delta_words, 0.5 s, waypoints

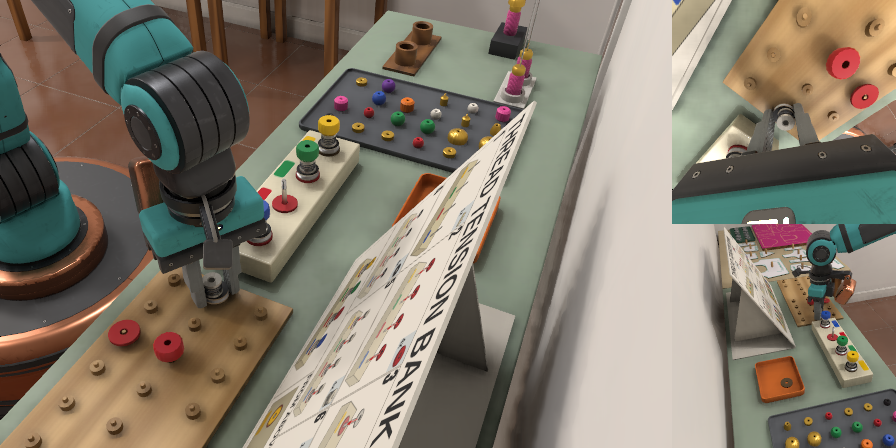R -120 509 446, 0 100 0, -84 0 -54, 28. Camera 536, 2 68 73, 100 -2 0

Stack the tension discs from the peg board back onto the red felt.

R right 6 up 49 away 12 ccw 2 close 7
